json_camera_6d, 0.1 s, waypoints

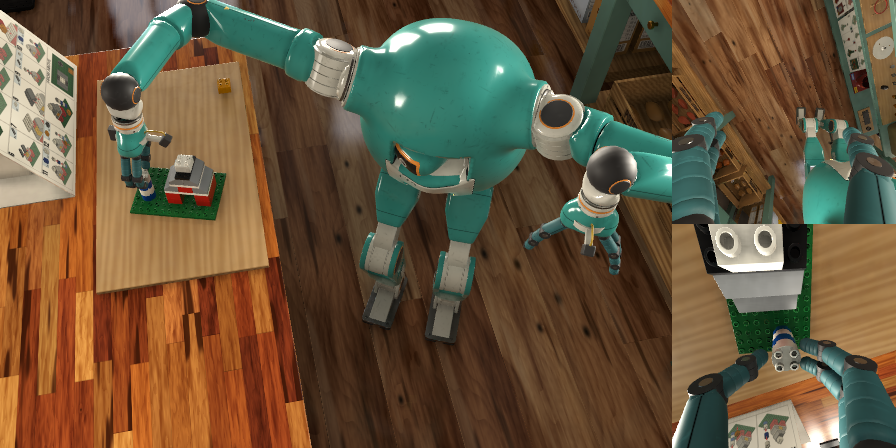R -417 -109 1606, -3 61 79, -12 79 -61, 34, tips 0 -26 145, 12 25 147, -12 25 147. L 418 51 1317, 1 57 82, -96 -23 17, 126, tips 0 75 145, 12 -74 147, -12 -74 147. Base. Camera 2158, -1 -56 -83
{"right": {"position": [-0.417, -0.109, 1.606], "rotation": [0.993, 0.111, -0.047, -0.117, 0.786, -0.607], "gripper": 0.034, "thumb": [0.000, -0.026, 0.145], "index": [0.012, 0.025, 0.147], "middle": [-0.012, 0.025, 0.147]}, "left": {"position": [0.418, 0.051, 1.317], "rotation": [-0.288, 0.792, -0.538, -0.958, -0.231, 0.173], "gripper": 0.126, "thumb": [0.000, 0.075, 0.145], "index": [0.012, -0.074, 0.147], "middle": [-0.012, -0.074, 0.147]}, "base": [0.000, 0.000, 0.000]}

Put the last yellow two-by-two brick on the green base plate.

{"right": {"position": [-0.416, -0.123, 1.588], "rotation": [0.993, 0.111, -0.047, -0.117, 0.786, -0.607], "gripper": 0.034, "thumb": [0.000, -0.026, 0.146], "index": [0.012, 0.025, 0.147], "middle": [-0.012, 0.025, 0.147]}, "left": {"position": [0.418, 0.051, 1.316], "rotation": [-0.287, 0.796, -0.533, -0.958, -0.230, 0.173], "gripper": 0.126, "thumb": [0.000, 0.075, 0.145], "index": [0.012, -0.074, 0.147], "middle": [-0.012, -0.074, 0.147]}, "base": [0.000, 0.000, 0.000]}
